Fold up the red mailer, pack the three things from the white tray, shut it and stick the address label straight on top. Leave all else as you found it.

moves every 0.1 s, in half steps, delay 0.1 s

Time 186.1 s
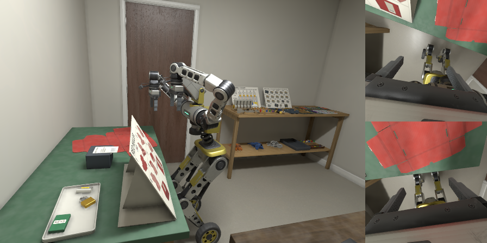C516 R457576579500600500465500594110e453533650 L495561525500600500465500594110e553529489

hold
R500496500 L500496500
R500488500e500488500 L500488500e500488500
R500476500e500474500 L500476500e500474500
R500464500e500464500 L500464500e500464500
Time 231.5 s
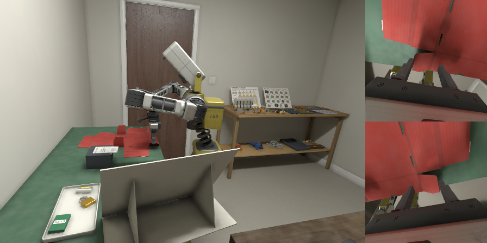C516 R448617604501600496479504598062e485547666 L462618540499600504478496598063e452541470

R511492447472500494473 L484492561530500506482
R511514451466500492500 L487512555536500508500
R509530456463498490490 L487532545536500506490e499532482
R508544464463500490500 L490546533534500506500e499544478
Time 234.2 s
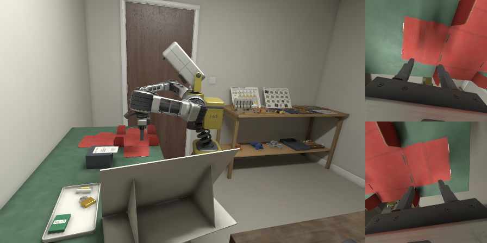C516 R426608615503599488479512597060e483544664 L447609520497599512479488597060e463539447

R453520553 L480520435490500497500
R483506519504500502500 L493506480
hold
R500500500
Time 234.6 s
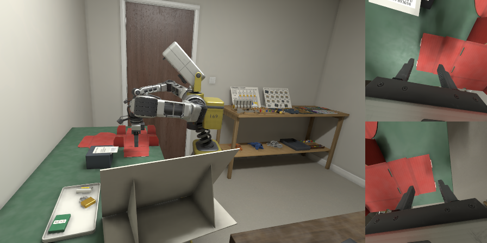C516 R418612624502600493478507597060e479546662 L443612509499600507479493597060e468543439

R500508500 L500508500
R500542498 L498542502
R500576494 L498576504e483528513
R498574494 L498572504
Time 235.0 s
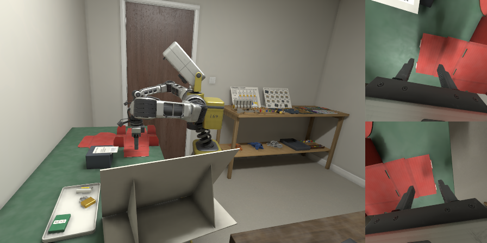C516 R418618624502600494479507597060e479547662 L443618509499600506479494597060e467544439

R500550498 L500550504
R502532498e492506496 L500532502
R500522498e494498496 L500522502
R500510492 L498512508
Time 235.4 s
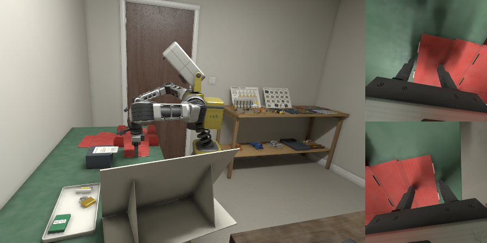C516 R418629623502600494479507597060e476550661 L443629510499600506479494597060e465549442

R503502488 L497502512
R503502488 L497502512
L498502508
R500494496 L500494506
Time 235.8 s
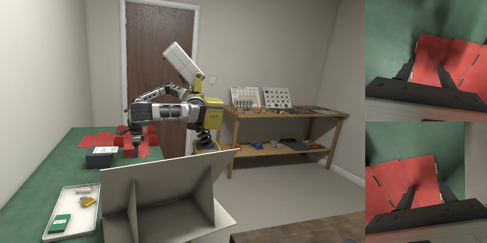C516 R418629622501600494479506598060e476550660 L442629511499600505479495598061e463550443

R500486496 L500486506
R500478492504500500500 L498478506498500500500
R503474490510500503500 L497474510490500497500
R503474486518500505500 L495474516482500497500
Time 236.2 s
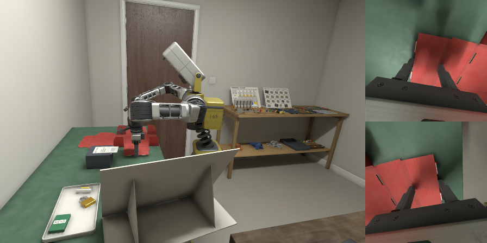C516 R418626621501600497479503598061e476549660 L442626511500600503479497598061e463549444

R503478482524500505500 L495474520478500497500
R503480476526500506500 L495478524476500495500
R506484474526498506500 L494482526472500494500
R506488472528498506500 L492484528472500494500
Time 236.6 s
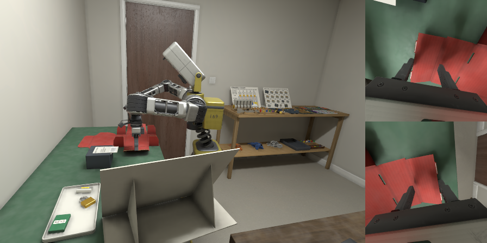C516 R419621619496598517480482596062e472545656 L442621514504598483478518596062e457544455

R506490468528500506500 L492488532474500494500
R506496468526500506500e461480454 L492494532476502495500e479492581
R506502472522498503500 L494500530478502495500
R505504480510498503500 L495504522488500497500
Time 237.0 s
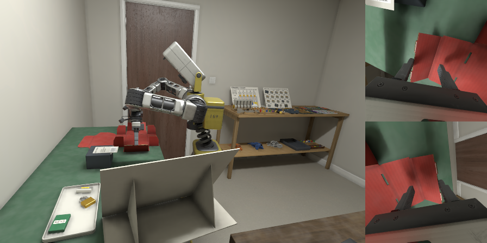C516 R420618614491591540481460589062e464540648 L441618519509592461480540589062e451542473

R502506492496500500500 L498506508504500500500
R497502512470500492500 L501500488532502506500
R494496530447500487495 L506494472555502511495
R492496540437500486500 L508494462563500514500
